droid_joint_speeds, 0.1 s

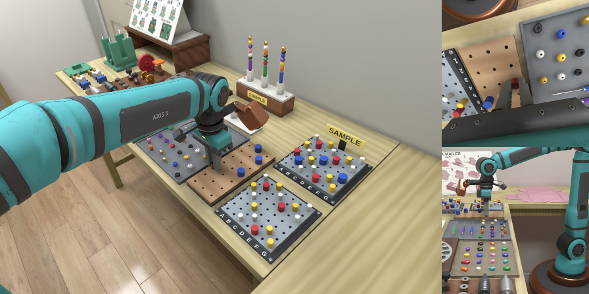R joints -23 -7 114 0 72 18, 534 198 20, 0 0 -100, -8 100 0, 15. Camera 232 -296 565, 42 64 -65, 80 -59 -6

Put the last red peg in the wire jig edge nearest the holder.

[0.00, -0.03, -0.12, 0.00, 0.14, 0.00, 1.00]
